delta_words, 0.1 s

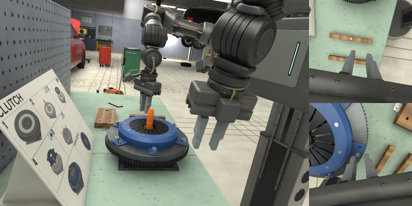R -8 277 815, -1 100 0, -69 -1 72, 20. L 125 187 386, -6 98 19, 99 4 10, 26. Base. Camera 406, 3 29 96, 99 -12 0

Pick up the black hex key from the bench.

R left 18 up 15 away 35 cw 7 tipleft 2 L right 1 up 14 away 24 tipaway 1 cw 5 tipleft 4
